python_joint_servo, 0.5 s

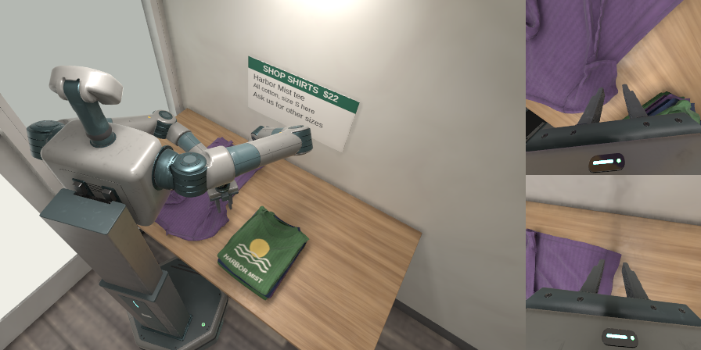R joints 79 43 -119 89 -114 45 -100, 648 -318 62, 23 3 -97, -32 -94 -11, 42. L joints 64 -20 -112 91 -115 79 -26, 298 -238 79, 0 0 -100, 60 -80 0, 43. Torso joints 935. Base. Camera -431 -571 1319, 61 13 -78, 26 -97 4
right.servo_j([1.372, 0.758, -2.072, 1.561, -1.982, 0.777, -1.748])
right.gripper.move(0.042)
left.servo_j([1.120, -0.340, -1.953, 1.588, -2.012, 1.381, -0.447])
left.gripper.move(0.043)
torso.move(0.935)
base.move(0.000, 0.000, 0.000)

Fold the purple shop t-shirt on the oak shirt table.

right.servo_j([1.371, 0.757, -2.072, 1.559, -1.982, 0.776, -1.749])
left.servo_j([1.108, -0.346, -1.948, 1.566, -2.014, 1.374, -0.473])
